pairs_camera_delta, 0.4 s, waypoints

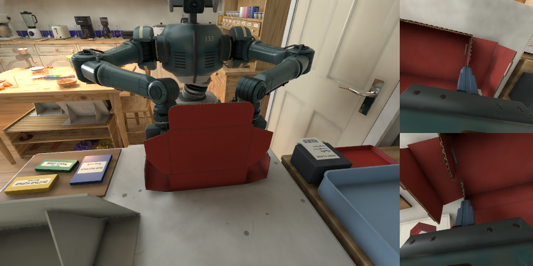R -82 92 537, 4 95 32, 99 -8 12, 0. L 133 59 609, 0 83 55, 99 -6 9, 0. Base. Camera 448, 1 -84 -54

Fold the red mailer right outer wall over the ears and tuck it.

R: position x=-1 y=+8 z=+3 rotation rx=+0.1 ry=+0.0 rz=+0.2 | L: position x=-2 y=+22 z=+11 rotation rx=+0.1 ry=+0.0 rz=+0.1
